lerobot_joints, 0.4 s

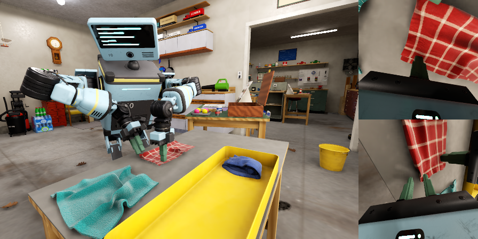R joints 128 35 -121 135 35 -67 6, 448 -99 30, 53 20 -83, 77 30 56, 26. L joints 123 0 -108 68 96 -73 -86, 559 -37 14, 0 -1 -100, -46 89 -1, 0. Torso joints 296. Base. Camera 1165 -348 302, -83 54 -18, 55 84 -2
{"right_j1.pos": 128.2, "right_j2.pos": 34.8, "right_j3.pos": -120.5, "right_j4.pos": 134.6, "right_j5.pos": 34.5, "right_j6.pos": -67.3, "right_j7.pos": 6.2, "right_grip.pos": 23, "left_j1.pos": 123.3, "left_j2.pos": 0.1, "left_j3.pos": -107.7, "left_j4.pos": 67.7, "left_j5.pos": 96.1, "left_j6.pos": -72.9, "left_j7.pos": -85.7, "left_grip.pos": 0, "t1.pos": 296.2, "forward.pos": 0.0, "left.pos": 0.0, "turn_left.pos": 0.0}

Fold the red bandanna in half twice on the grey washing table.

{"right_j1.pos": 138.3, "right_j2.pos": 31.7, "right_j3.pos": -117.3, "right_j4.pos": 125.9, "right_j5.pos": 67.6, "right_j6.pos": -62.2, "right_j7.pos": -10.2, "right_grip.pos": 33, "left_j1.pos": 125.3, "left_j2.pos": 1.3, "left_j3.pos": -106.5, "left_j4.pos": 69.9, "left_j5.pos": 96.9, "left_j6.pos": -74.7, "left_j7.pos": -83.8, "left_grip.pos": 0, "t1.pos": 295.7, "forward.pos": 0.0, "left.pos": 0.1, "turn_left.pos": 0.0}
